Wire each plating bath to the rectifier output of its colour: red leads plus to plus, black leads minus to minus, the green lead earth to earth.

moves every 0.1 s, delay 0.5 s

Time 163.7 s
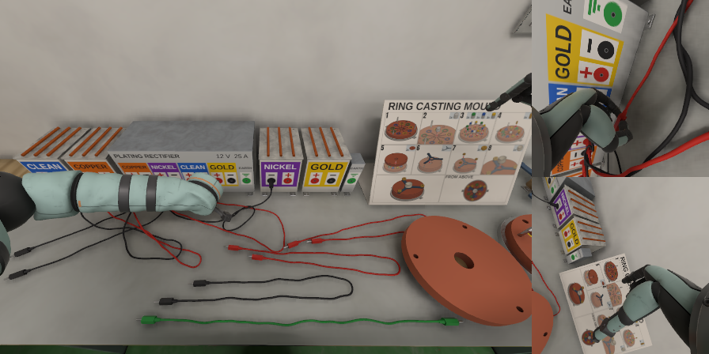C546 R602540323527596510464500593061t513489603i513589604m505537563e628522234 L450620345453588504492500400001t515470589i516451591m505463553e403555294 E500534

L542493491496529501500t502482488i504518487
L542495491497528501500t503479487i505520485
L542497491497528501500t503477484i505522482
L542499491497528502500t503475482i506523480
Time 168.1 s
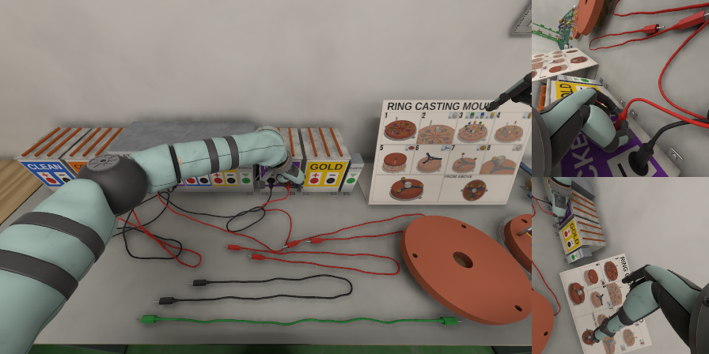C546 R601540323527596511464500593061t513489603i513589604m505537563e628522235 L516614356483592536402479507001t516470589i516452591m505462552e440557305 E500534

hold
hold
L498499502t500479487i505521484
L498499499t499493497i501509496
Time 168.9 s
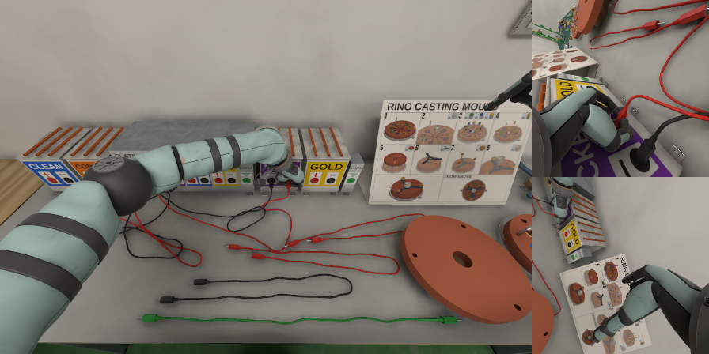C545 R602540324527596511464500593061t513489603i513589604m505537563e628522236 L516615357483591537402479508000t519469588i516451591m505462552e442558305 E500534

Lt500503500i500497499
Lt500503500
Li500498500
Lt498501501m500501504
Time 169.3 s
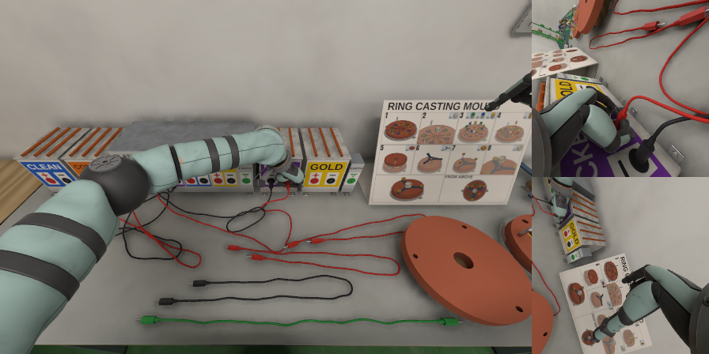C546 R601540323527596510464500593061t513489603i513589604m505537563e628522234 L516615356483592536402479507003t519472588i515450592m505462552e441557304 E500534

L499497499m500502506
Lt497500502i500499500m500500506
Lm500500505
L499498498t498500501m500500504
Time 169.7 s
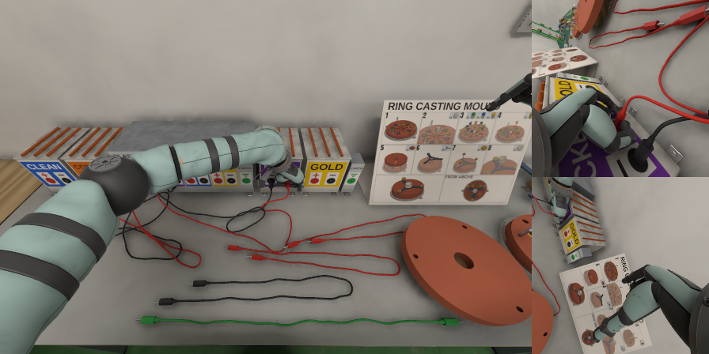C546 R601540323527596511464500593061t513489603i513589604m505537563e628522234 L516615356483592536402479507008t519475588i515447591m505462552e441557304 E500534

Lm500501503
hold
L500493496m500500501
L502483491
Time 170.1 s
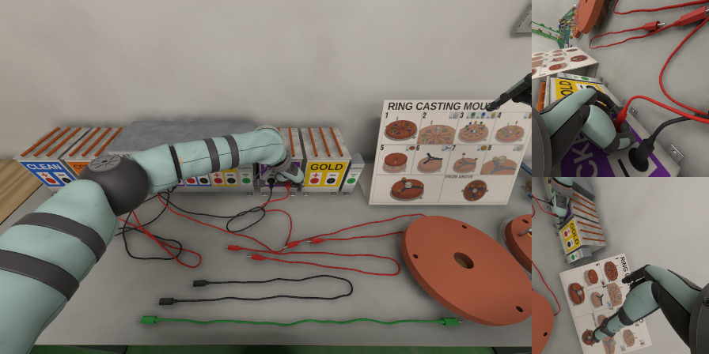C546 R601540323527596511464500593061t513489603i513589604m505537563e628522234 L516615356483592536402479507008t516475590i515446591m505463558e441557304 E500534

L503475482
L502471471e490476502
L500473462
L497480455
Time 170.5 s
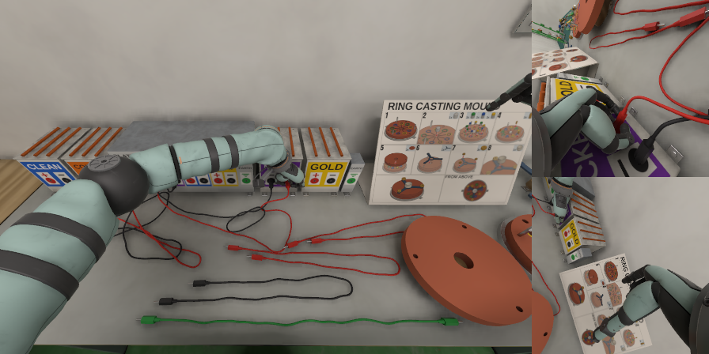C546 R601540323527596511464500593061t513489603i513589604m505537563e628522234 L516614356483592536402479507008t515475590i515446591m505464562e440557304 E500534

L495487457
L495493466
L497497479
L499499490
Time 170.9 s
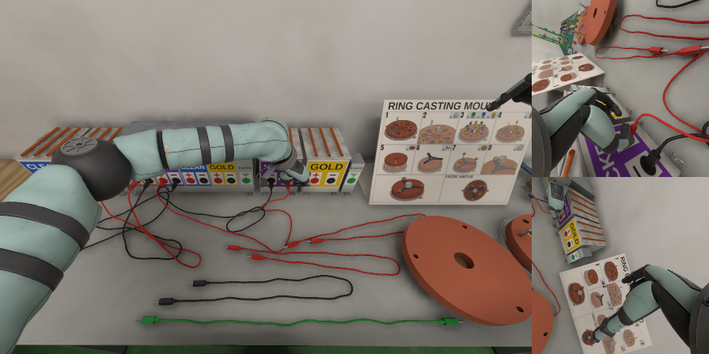C546 R601540323527596511464500593061t513489603i513589604m505537563e628522234 L517604346483592536402479507008t515475590i515446591m505463562e437549304 E500534

hold
L499498499
hold
B498503500
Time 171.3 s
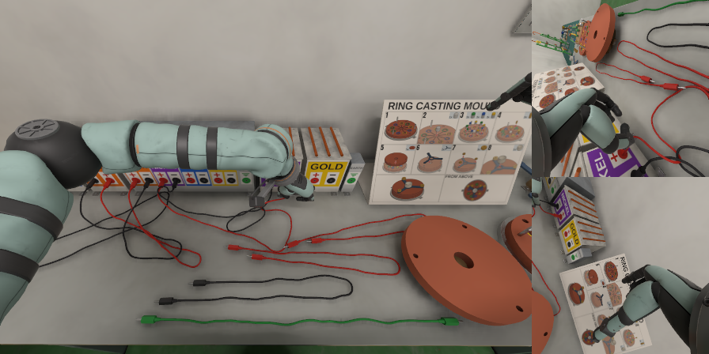C546 R601540323527596511464500593061t513489603i513589604m505537563e628522234 L516599330483592537402479507008t515475590i515446591m505463562e430542304 E500534

B491513500
B481525499
B474535499
B471540499
B471540499
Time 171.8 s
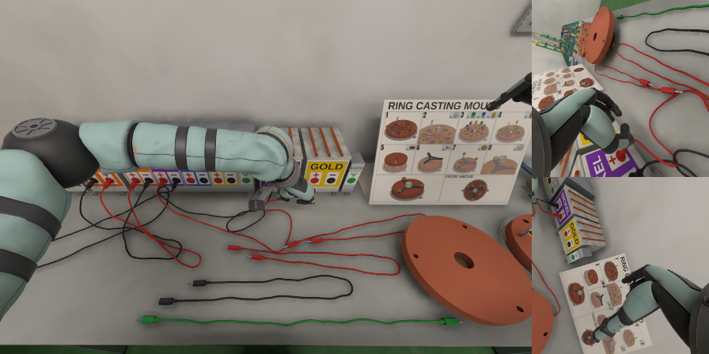C546 R601540323527596511464500593061t513489603i513589604m505537563e628522234 L515599329483592536402479507008t515475590i515446591m505463562e429541304 E500534

B475533499
B483523499
B493510500
hold
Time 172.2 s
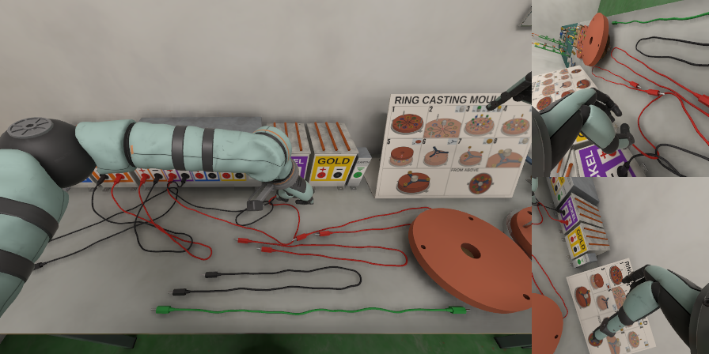C546 R600540322527596510464500593061t513489603i513589604m505537563e626521233 L514599328483592536402479507008t515475590i515446591m505463562e427541302 E500534

hold
hold
hold
hold
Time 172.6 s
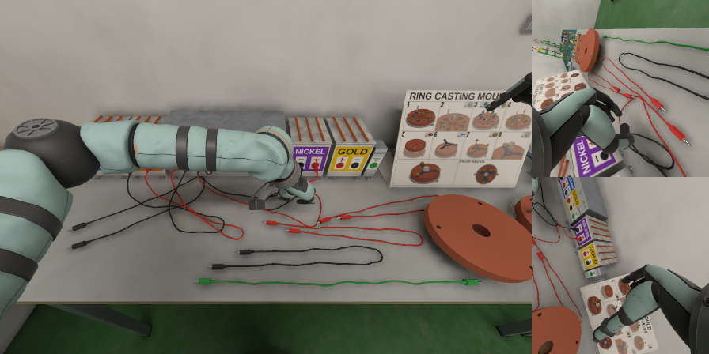C545 R602539323528595511464500593061t513489603i513589604m505537563e630522236 L516599330484592536402480507008t515475590i515446591m505463562e432542306 E500534

hold
hold
hold
hold
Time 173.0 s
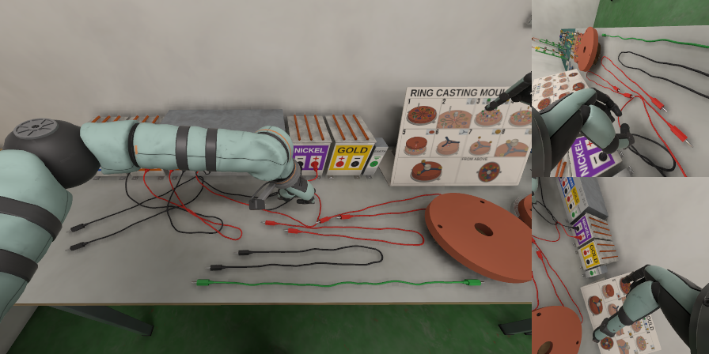C546 R601541323527596510464500593061t513489603i513589604m505537563e627522233 L515599329483592535402479507008t515475590i515446591m505463562e429541303 E500534

L500500498501494499500t499503500i499498500
L500502496502486498500t499505500i499496500
L501504495502479497500i499496500
L503505496503475497500
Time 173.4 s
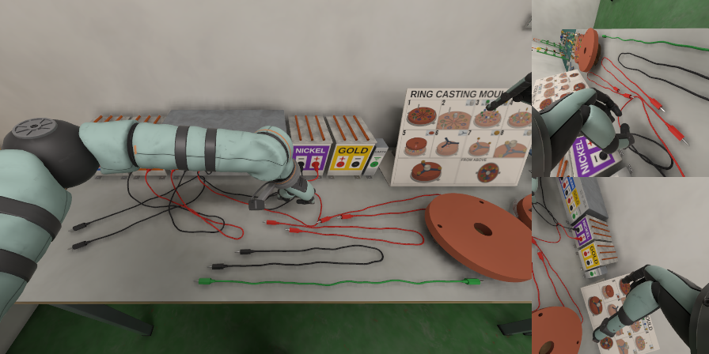C546 R602540323527596511464500593061t513489603i513589604m505537563e628522234 L516599329483592536402479507008t515475590i515446591m505463562e430541304 E500534

L503506496504473497500t500501500
L503506495504472497500
L503506495504472498500
L503507495504472498500
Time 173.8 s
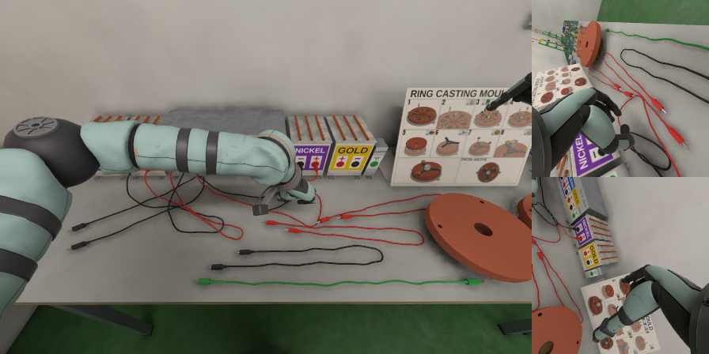C546 R601540323527596511464500593061t513489603i513589604m505537563e628522234 L516600329481592535402481496011t514477590i514444591m505463562e430541304 E500534

L503508495505471498500
L503508495505471499500
L503508495505472499500
L503509495505472500500
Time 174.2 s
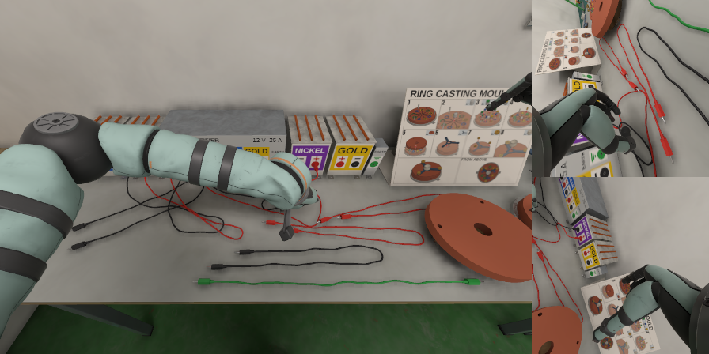C546 R602540323527596510464500593061t513489603i513589604m505537563e628522234 L517603327471591530411486457015t514480590i514441592m505463562e437540304 E500534

L503509495505473500500
L502508495504475500500
L502506496503480501500
L501504497502486501500
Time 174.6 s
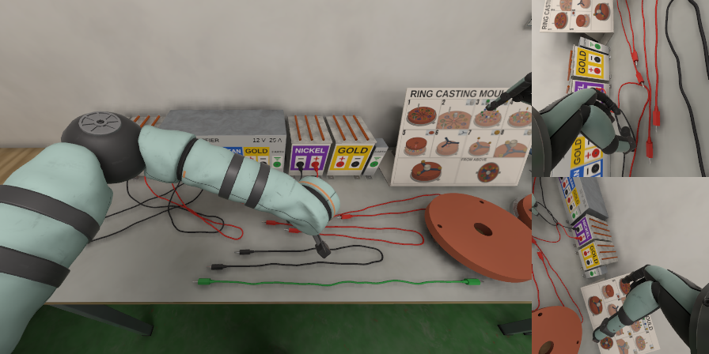C546 R601540323527596511464500593061t513489603i513589604m505537563e628522234 L518608325461590520442493419015t514480590i514441592m505463562e454539303 E500534

L500501498502493500500
L499499499
hold
hold
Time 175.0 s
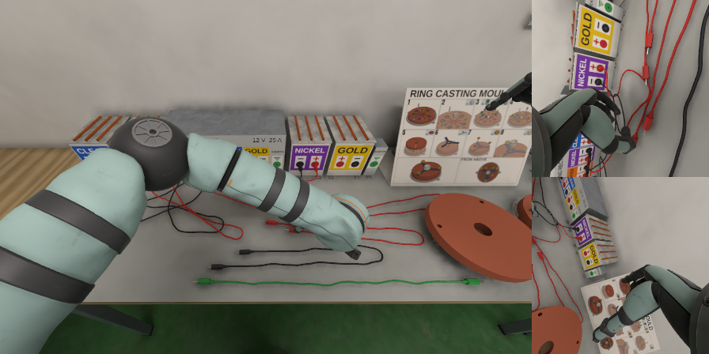C546 R601540323527596511464500593061t513489603i513589604m505537563e627522234 L519612323455589510474498403015t514480590i514441592m505463562e465539300 E500534

hold
L497508498t500497500i500503500
L495516498500499500500t501493498i501507497m500500499
L495517498t500498500i500502500m500500501
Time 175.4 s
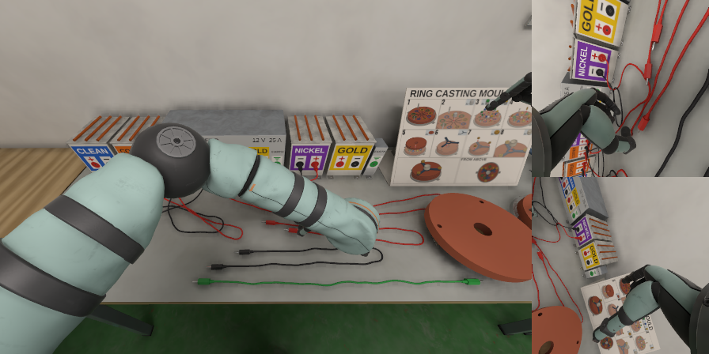C546 R601540323527596511464500593061t513489603i513589604m505537563e627522234 L520613322453588506487500401015t514480590i514441592m505463562e470539298 E500534

L496515498t501493497i501507497m500500499
L497512499t502485493i503514493m500500497
L498510498t500502501i500498501m500500501
L499509498m500500501
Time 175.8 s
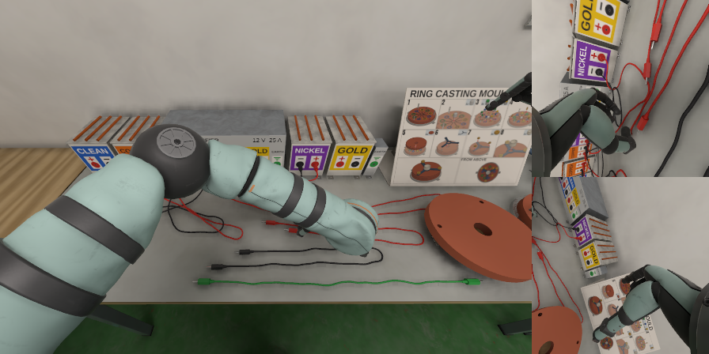C546 R601540323527596511464500593061t513489603i513589604m505537563e627522234 L519615322453588506487500401014t514480590i514442592m505463562e470541298 E500534

L499508499i498489506m500500502
L498509499i497489507
Li497488508
Li496487508
